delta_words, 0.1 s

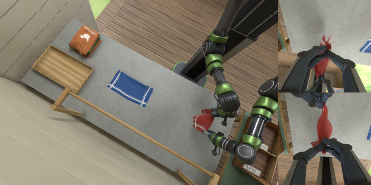R 501 843 75, -3 100 -9, -94 0 34, 0, tips 0 -7 143, 12 3 145, -12 5 144. L 463 870 -32, 9 96 26, -94 0 34, 0, tips 0 7 144, 12 -3 146, -12 -2 146. Base. Camera 1157, 5 97 24, 100 -5 0

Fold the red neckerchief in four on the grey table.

R left 9 down 4 near 2 tipnear 3 cw 2 tipleft 1t500518490i500484491m500486493 L left 15 up 25 near 4 tipnear 6 cw 2 tipleft 2t500477487i500518490m500518489 B500500500
